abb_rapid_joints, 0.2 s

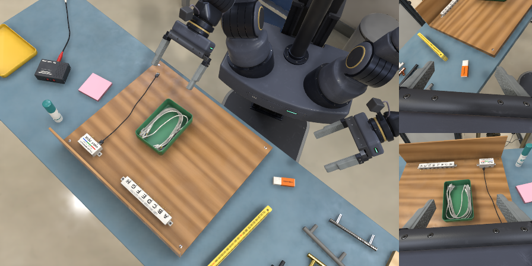R joints -7 -28 0 140 112 -32 61, 361 -293 166, 77 -20 -60, -25 -97 0, 110. L joints 12 -6 1 132 54 39 42, 382 143 122, 49 -66 -57, -87 -30 -39, 110. Torso joints 440. Camera 803 -56 870, -40 -13 -91, -40 92 4
T_ROB_R: MoveAbsJ [-7.4,-28.5,-0.2,140.1,111.7,-31.6,61.2], vmax, fine, tool0;
T_ROB_R: g_MoveTo 110.0;
T_ROB_L: MoveAbsJ [11.7,-5.6,0.7,132.5,54.1,39.2,41.9], vmax, fine, tool0;
T_ROB_L: g_MoveTo 110.0;
Set_torso [440.3];

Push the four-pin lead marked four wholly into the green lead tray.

Stop;
